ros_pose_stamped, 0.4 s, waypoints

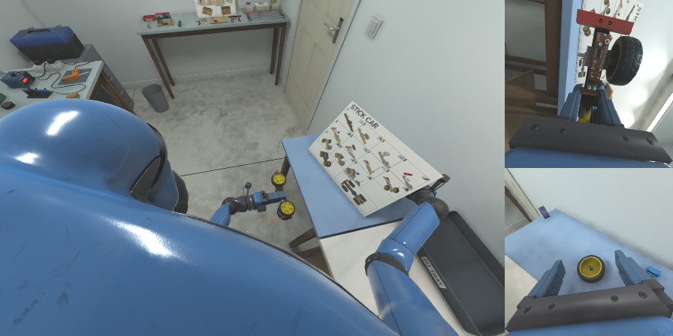R 752 -396 867, 85 6 -52, 7 -100 0, 93. L 378 63 863, 67 -74 0, 0 0 100, 32. Base. Camera 88 35 1556, 43 26 -86, 52 -86 0
right_pose: {position: {x: 0.7521, y: -0.3962, z: 0.8666}, orientation: {x: -0.870, y: -0.029, z: -0.492, w: 0.018}}
right_gripper: {position: 0.0929}
left_pose: {position: {x: 0.3784, y: 0.0627, z: 0.8630}, orientation: {x: 0.660, y: 0.254, z: 0.255, w: 0.660}}
left_gripper: {position: 0.0318}
base: {forward: 0.0000, left: 0.0000, turn_left: 0.000}

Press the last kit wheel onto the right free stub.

right_pose: {position: {x: 0.7550, y: -0.3945, z: 0.8660}, orientation: {x: -0.869, y: -0.031, z: -0.494, w: 0.015}}
left_pose: {position: {x: 0.3784, y: 0.0626, z: 0.8633}, orientation: {x: 0.659, y: 0.254, z: 0.256, w: 0.660}}
left_gripper: {position: 0.0000}
